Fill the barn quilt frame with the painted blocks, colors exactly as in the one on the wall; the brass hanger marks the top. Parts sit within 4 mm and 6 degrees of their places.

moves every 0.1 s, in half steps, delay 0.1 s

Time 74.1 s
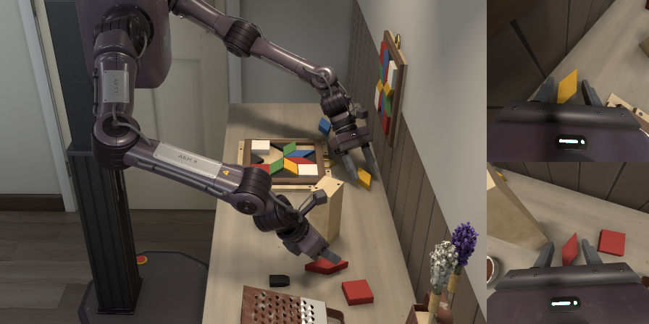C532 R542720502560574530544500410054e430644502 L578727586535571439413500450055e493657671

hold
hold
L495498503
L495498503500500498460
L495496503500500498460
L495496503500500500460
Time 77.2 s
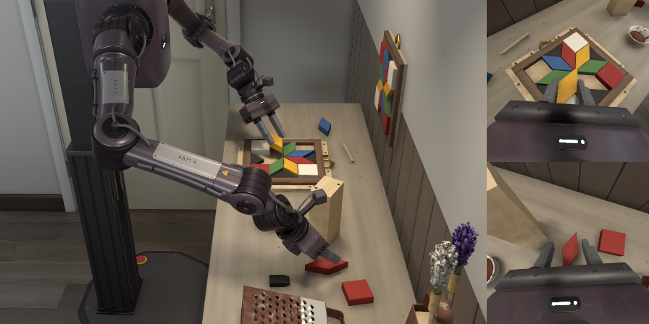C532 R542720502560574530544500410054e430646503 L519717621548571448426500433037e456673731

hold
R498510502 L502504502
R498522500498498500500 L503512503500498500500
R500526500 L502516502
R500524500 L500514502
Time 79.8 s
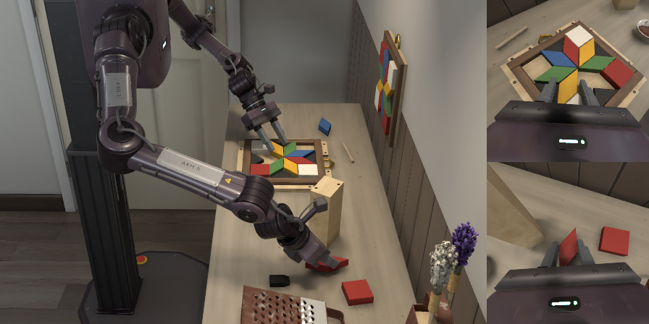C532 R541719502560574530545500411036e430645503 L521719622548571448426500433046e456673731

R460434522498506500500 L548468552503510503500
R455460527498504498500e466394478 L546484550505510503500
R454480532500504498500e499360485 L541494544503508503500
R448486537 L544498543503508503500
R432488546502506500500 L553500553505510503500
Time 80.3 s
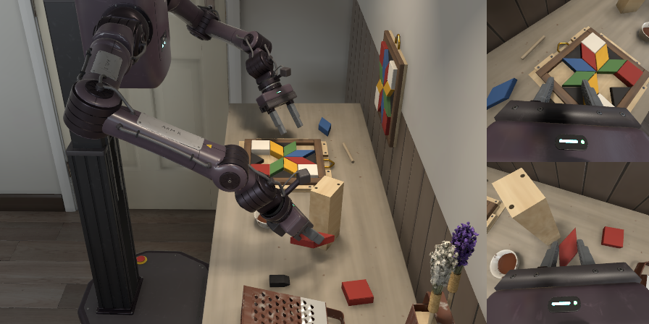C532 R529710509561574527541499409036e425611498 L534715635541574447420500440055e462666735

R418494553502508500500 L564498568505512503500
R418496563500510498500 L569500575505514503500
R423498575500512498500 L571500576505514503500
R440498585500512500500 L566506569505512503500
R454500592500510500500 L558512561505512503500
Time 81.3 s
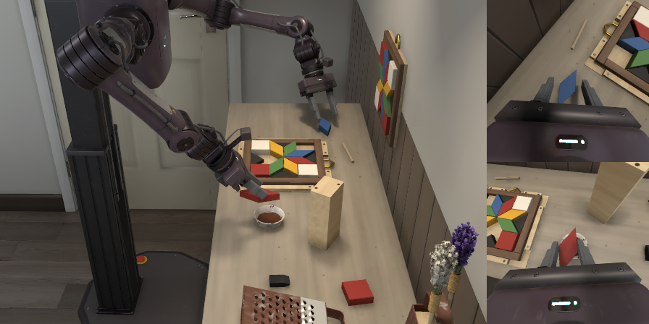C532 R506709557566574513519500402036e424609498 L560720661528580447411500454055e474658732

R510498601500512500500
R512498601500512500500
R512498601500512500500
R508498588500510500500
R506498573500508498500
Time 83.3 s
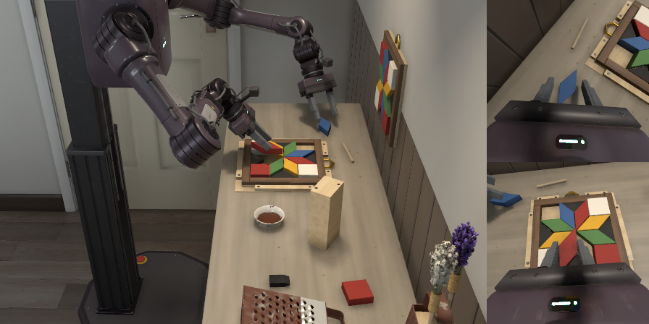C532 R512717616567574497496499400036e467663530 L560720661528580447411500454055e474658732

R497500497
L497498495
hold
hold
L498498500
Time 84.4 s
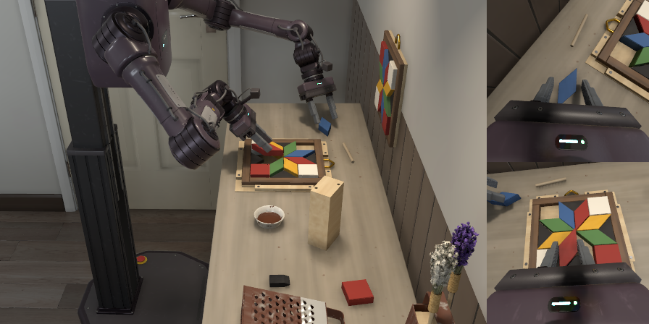C532 R513720616567574497496499400036e466663530 L560726661527580446411500455055e474659731

R496520499 L496508499
R496516499
R496508499
hold
hold
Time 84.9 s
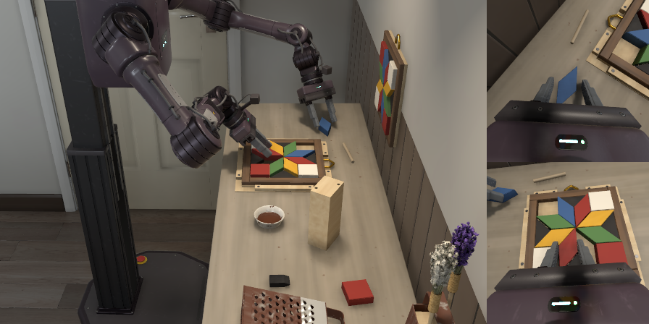C532 R513722616567574497496500400036e467663531 L559726661527580447411500454055e474659731

R496502499500500500510 L500500500500500500460
R496502499500500500509 L500498500500500500460
L498498500500500500460
hold
hold
L498498500500500500460
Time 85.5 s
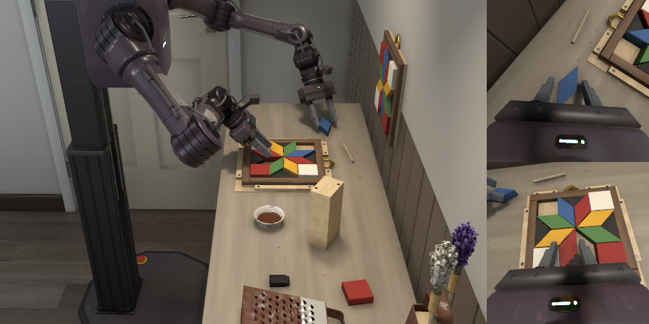C532 R513722616567574497496500400045e467663531 L559726661527580446411500455038e474659730

L498498500500500500490
L498498500500500500490
R497490497 L497488497500500500490
R497470495 L497470497
R497458477500500502524 L492448492500504500500
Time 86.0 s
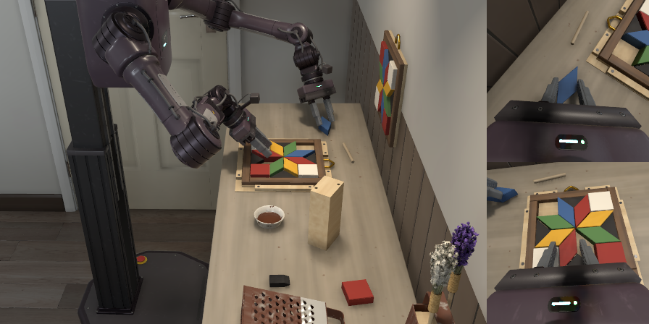C532 R513719615567574497496500400045e466663530 L559724661527580446411500454037e474659731

R497460444 L480434479500514500500
R496472419500498500500 L469438466500520500500
R497486415500496500500 L464458459500524500500
R498494420 L465476457500526500500e517500481
R498498421500498500500e387496464 L464486459500526500500
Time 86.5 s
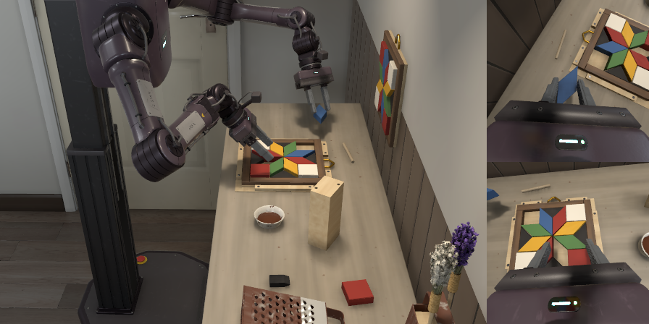C532 R513713594566575499498500400069e441663514 L551710651515580442403500474037e477655731

R498500421500498500500e405478466 L464494461500526500500
R498500418500498500500e428460465 L462496460500526500500
R499498407500498502500e449438462 L457498455500530500500
R497500397500496502500 L454498450500532500500e524492475
R498500393500496502500 L451498446500534500500e532478477
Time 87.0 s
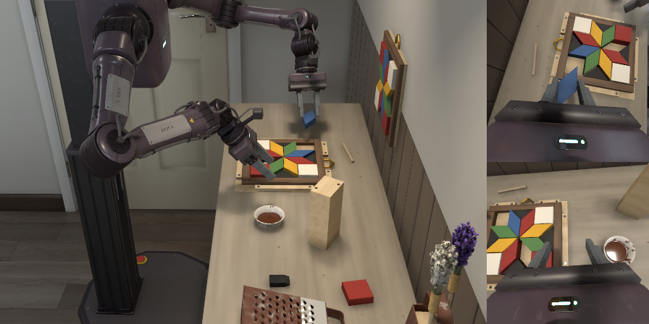C532 R513713571565576501501499400069e423646503 L541710640500580440400500499037e482655725

R498498393500496502500 L450498448500536500500e534470477
R500498393 L450498450500534500500e534468475
R499498395500498502500 L450498451500534500500e536468469
R498498395500496502500 L452498452500534500500e537466463
R498496393500496500500 L452498452500534500500e536466459
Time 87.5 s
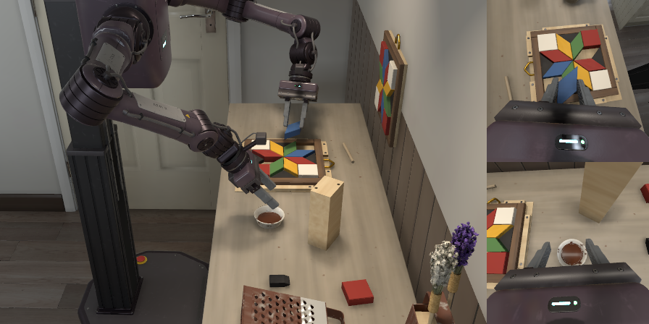C532 R513713538563577503505500400069e424610498 L527710623479580444407500536037e491646718

R504496394500496500500 L452500452500534500500e534470452
R512498396500496502500 L452500452500534500500e531472448
R523498401500496502500 L452502452498534500500e530474441
R534498405500496502500 L451506454498534500500e529474437
R549498411500496502500 L456510457500532500500e521482435
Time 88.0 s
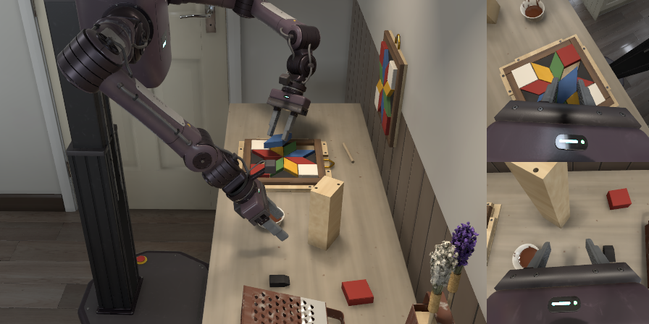C532 R520713509562578506509500400069e425602500 L514711609462580454424500564037e500638704

R560498419 L461516464500528500500e516486438
R568496427498498502500 L472522477500518500500e513484452
R571496434e492652498 L486526491500510500500
R569498440498498502500e519676517 L492518498
R575498452e560656534
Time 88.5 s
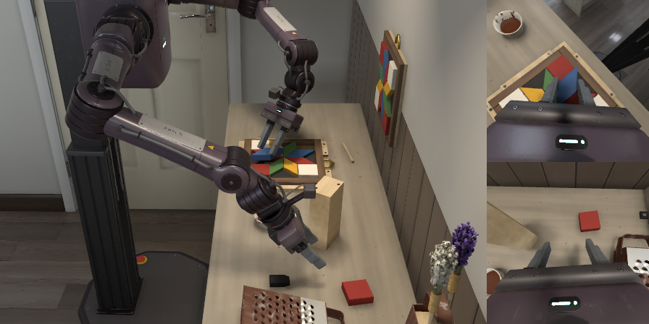C532 R540713489561579507511500401069e425634499 L509717604456580459432500574037e502636694

R573508459500498502500e595608540
R573516461500496502500
R556524470
R531526482498500502500
R509520490498500502500
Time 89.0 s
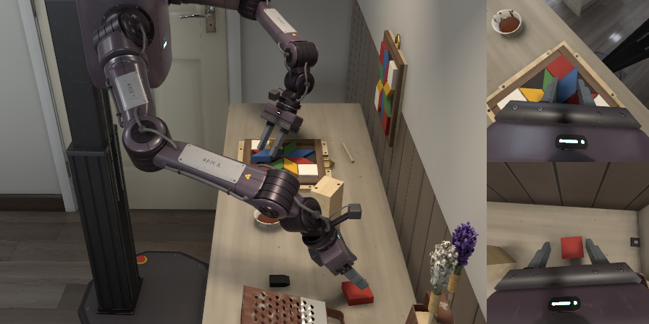C532 R556720481559580509514500401069e448649509 L509717604456580459432500574037e502636694

R499506496
hold
hold
hold
hold
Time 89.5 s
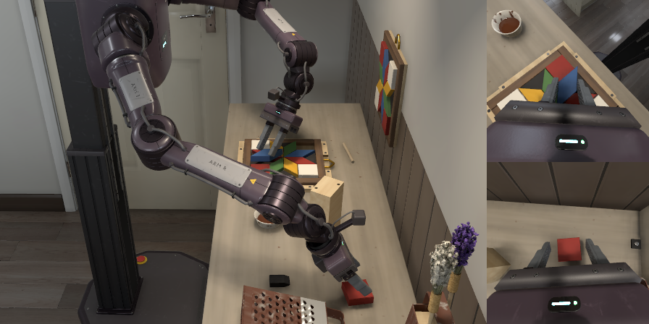C532 R556720480559580508514500401069e450650509 L509717604456580459432500574037e502636694

hold
R495496505 L497498503
hold
hold
R497498503 L499500504
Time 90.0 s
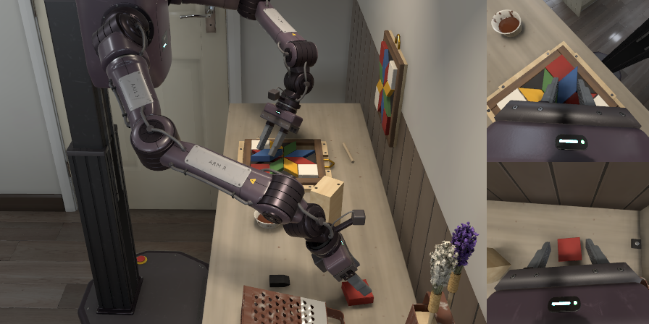C532 R556720480559580508514500401069e449650509 L509717605456580459432500574037e502636694

R498508502 L499504504
R498520502 L499508506500502500500
R497524503 L497512503
R498520502500500498500 L497518503
R496510501 L497520503
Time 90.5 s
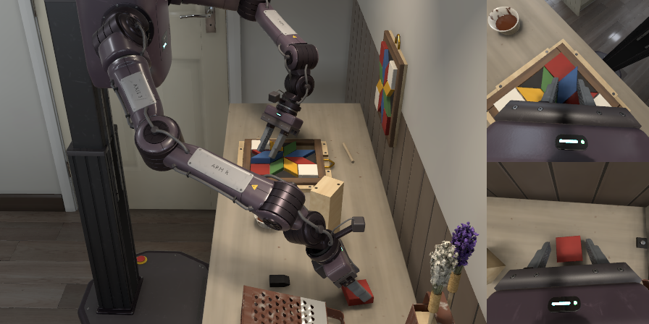C532 R556725480560580508514500401069e451651511 L509720605455580460433500574037e502637693

L497518503
L498510502
L498502502
hold
hold
R497498503500500500460 L498500502500500500510
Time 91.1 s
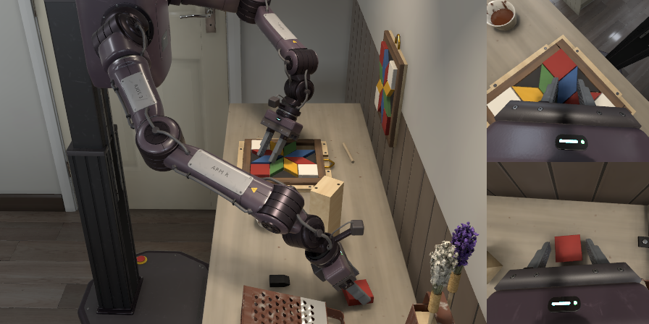C532 R556726480560580508514500401069e451651511 L509723605456580460433500574037e502639693

R497498503500500500460 L498500502500500500509
R497496505500500500460
R497496505500500500460
R495496503500500500460
R498496502500500500490
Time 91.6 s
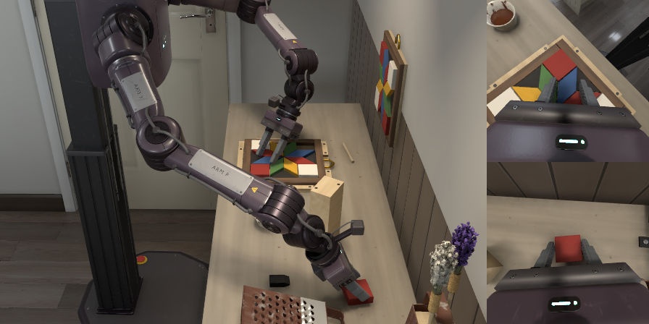C532 R556726480560580509514500401053e451651511 L509723605455580460433500574046e502639692

R498486502500500500490 L497488503
R497466505500500500490 L497470505500496500500
R487444511 L498460518498488500540
R472426522 L496466534498478502540
R451432536500502500500 L496476544498470502540
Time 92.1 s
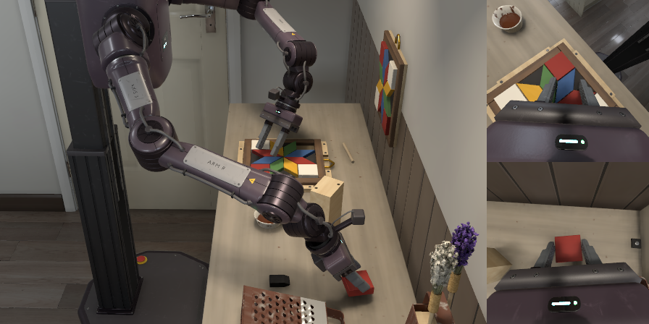C532 R553713483560580508513500401053e444648507 L509715610461579454424500565054e500637702

R434452546e413458466 L497484549498466502540
R425474557498502498500e410420463 L499490549498464502540
R419488566500502498500e430380467 L499494547498464502534
R417498573502502500500 L501494549498466502500
R419500576 L502494552498464502500
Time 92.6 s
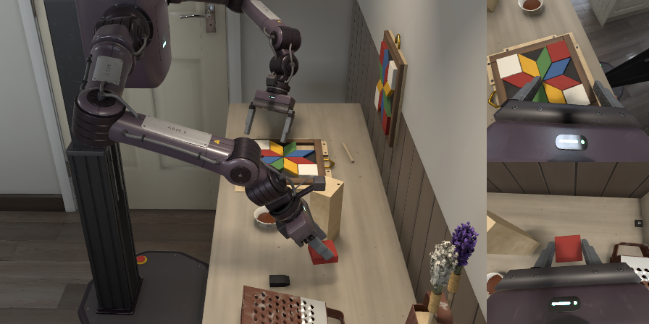C532 R531709499560580506511500401053e424620498 L509713623478578442407500536110e489640725

R422498579e498390510 L500496551498464502500
R430496582502502498500 L500496551496464501500
R443496587500504498500 L500494551496464499500
R458498595500504500500 L500494551498464500500
R475498599 L500496551498466502500
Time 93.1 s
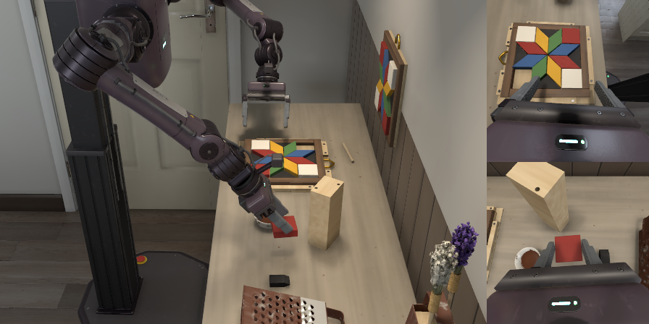C532 R516709521560580505508500400053e423600500 L510712636498577436400500504110e473640743

R491500603500502500500 L502496552496466499500
R505500604500504500500 L502496552496464499500
R517500603500504500500 L500496553498464500500
R522498600500504500500 L500494553498464500500
R527498598500504500500 L500494551496464499500
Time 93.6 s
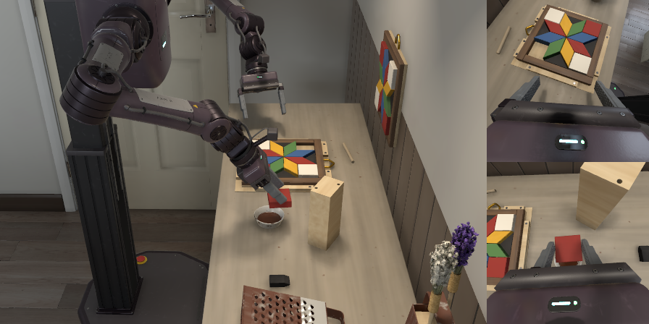C532 R519709550560580503505500400053e424626498 L511711651520575437405500470110e456635754

R529498599500504500500 L500496551496466499500
R528498601 L500496551498468500500
R527500605500502500500 L502496546498470498500
R528500603500504500500 L500498535498476498500
R528498603 L499498522498486500500
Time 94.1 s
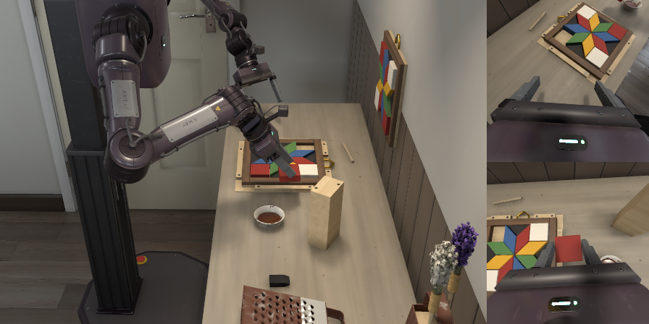C532 R528709580561580501501500400053e438664514 L511710664539573444418500442110e444628759

R526498602500502500500 L498498510500494500500
R526498600500504500500
R526498600
R526498600500504500500
R524500600
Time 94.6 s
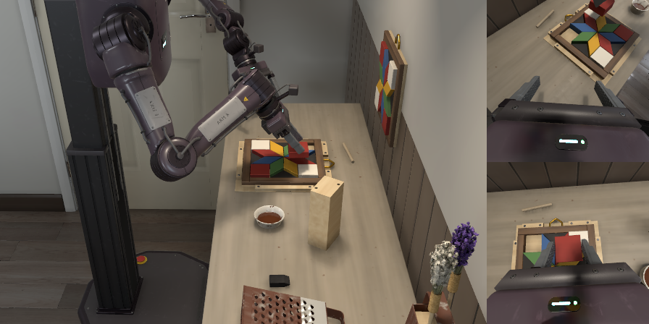C532 R536709609560580498498499400053e456680542 L511710665540573445419500441110e443627759

R523506596502502498500
R522516583502502498500
R516526563
R508532535502502500500
R502526511
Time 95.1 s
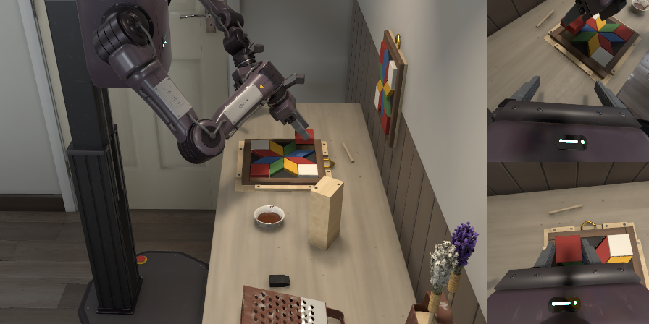C532 R541716627560580497495500400053e469675553 L511710665540573445419500441110e443627759

R498512500
hold
R497500497
hold
hold
R498498498
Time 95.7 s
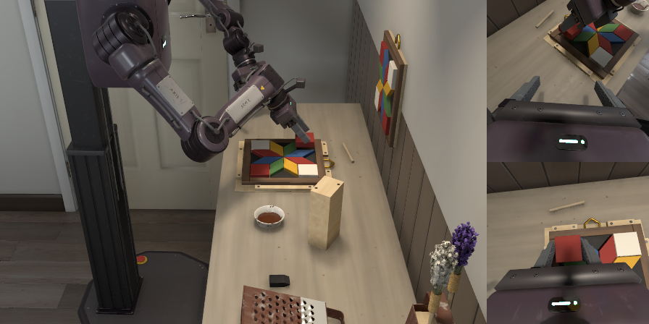C532 R541717627560580498496500400053e470674552 L511710665540573445419500441110e443627759

R499498496 L499500496
R499498494 L499500494
hold
hold
hold
R498506500
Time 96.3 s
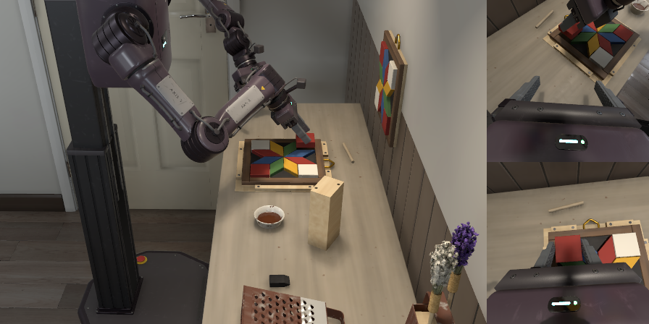C532 R541717626560580498496500400053e470674552 L511710664540573445419500441110e443627759

R500514500
R500516498
R498516498
R497516497
R497514497
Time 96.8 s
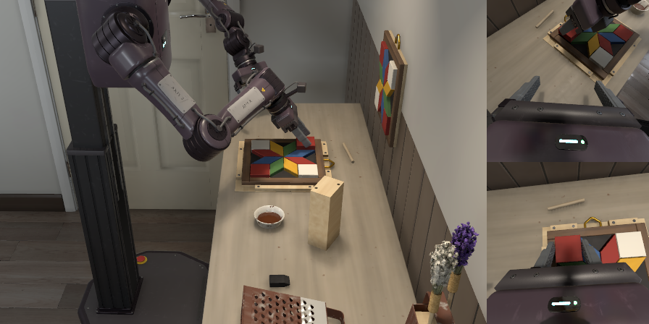C532 R541721626560580498496500400053e472672550 L511710664540573445419500441110e443627759

R498508498
hold
hold
R498500500500498500510
R498500500500500500508
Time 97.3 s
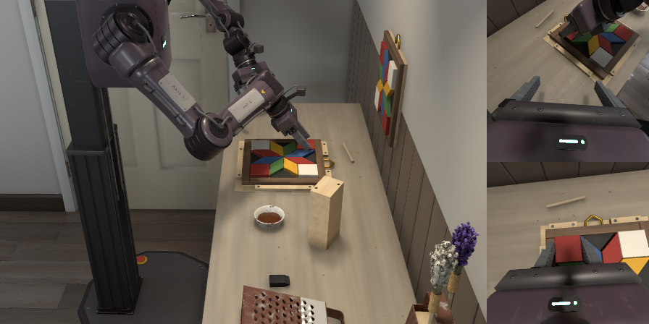C532 R541723626560580497496500400053e473671549 L511710664540573445419500441110e443627759

hold
hold
hold
hold
R497496497
R497480497500498500500
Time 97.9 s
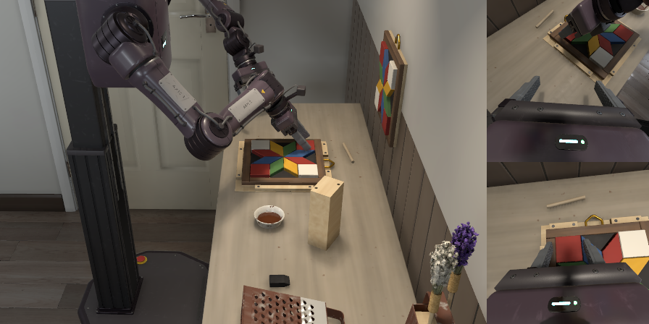C532 R541722626560580497496500400061e473671550 L511710664540573445419500441110e443627759

R494460492500496498540
R482452479500486498540 L496498499
R472454463500474498540
R468458454501468496540
R464464451501466496528e468468415
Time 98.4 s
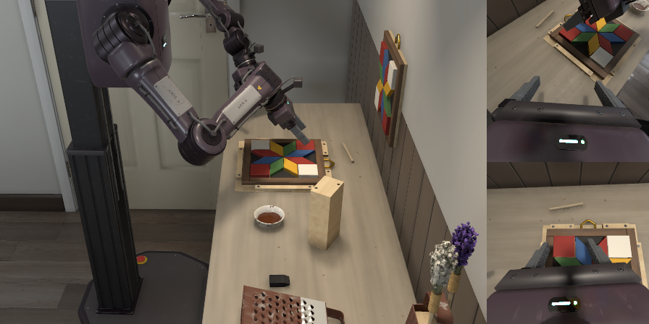C532 R536711619562578508513500401096e467670539 L511710664540573445419500441110e443627759

R462468450501466496500
R460472452501466496500
R461472454501466496500
R461472454500466498500
R460472452502466498500
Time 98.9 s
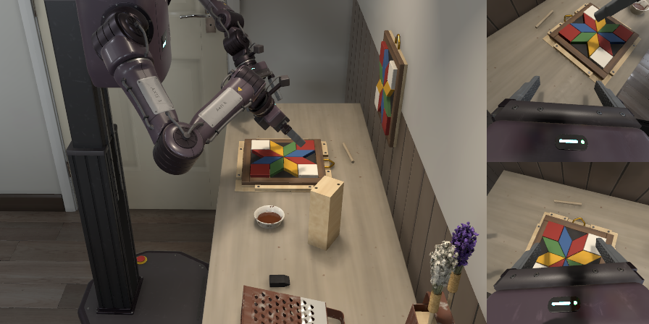C532 R527704607559576527542499409110e454657515 L511710664540573445419500441110e443627759

R460472452503466497500
R460474452503466497500
R460472452503466497500
R460470452503466497500
R459474454502466498500
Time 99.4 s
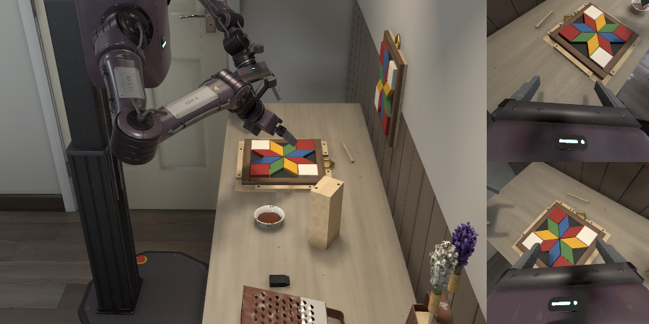C532 R515695592547574548572499430110e435636501 L511710664540573445419500441110e443627759

R461476456502468498500
R464476459504472499500
R470480469504478499500
R478488479502484500500
R488494489500490500500
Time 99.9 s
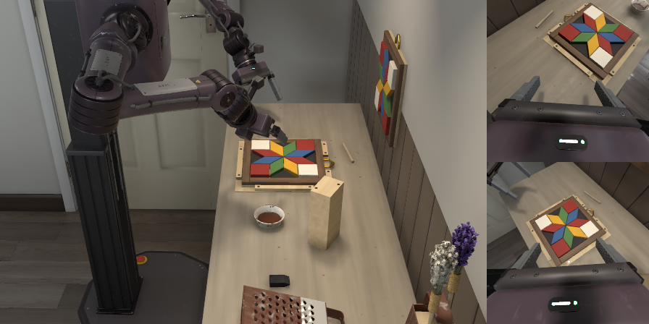C532 R507690583536572559586500449110e423620498 L511710664540573445419500441110e443627759

hold
hold
hold
hold
hold
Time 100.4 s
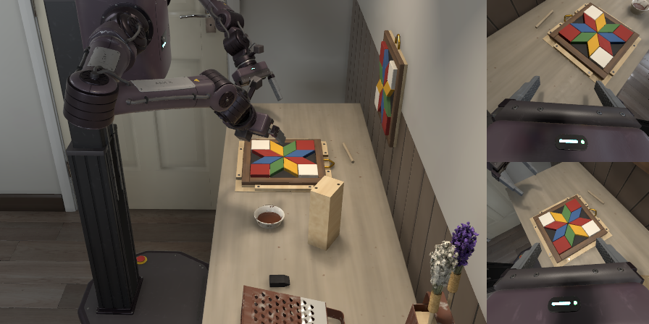C532 R506689582534572560587500451110e423619498 L511710664540573445419500441110e443627759

hold
R498500502
hold
hold
hold
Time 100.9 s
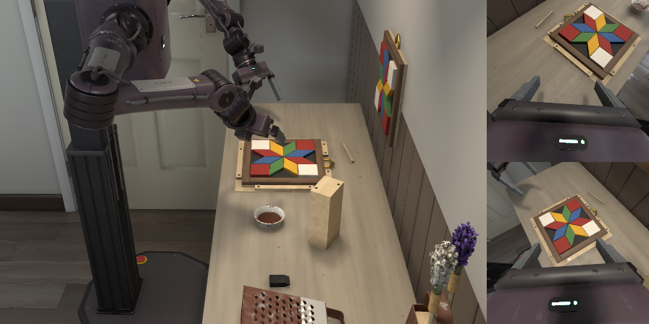C532 R506690582534572560587500451110e423620498 L511710664540573445419500441110e443627759

done
